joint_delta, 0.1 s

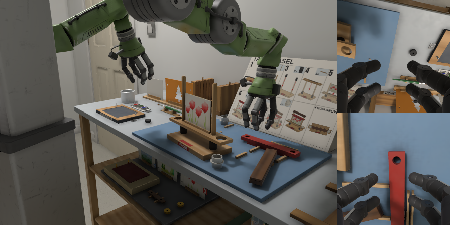R joints 14 6 55 23 39 -114 45, 517 -304 82, -14 6 -99, 92 -37 -15, 41, tips 18 -29 147, 18 29 147, -18 29 147, -18 -29 147. L joints -13 -39 71 82 39 -115 -52, 465 108 211, 33 -8 -94, 23 97 0, 36, tips 19 26 147, 18 -26 147, -18 -26 146, -18 26 147. Torso joints 785. Base. Camera -356 -483 381, 83 48 -29, 50 -87 -2

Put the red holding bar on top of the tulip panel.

R501500484506486522487501t500500500i500500500m500500500r500500500 L500499500501500500500501t500500500i500500500m500499500r500501500 B500500500
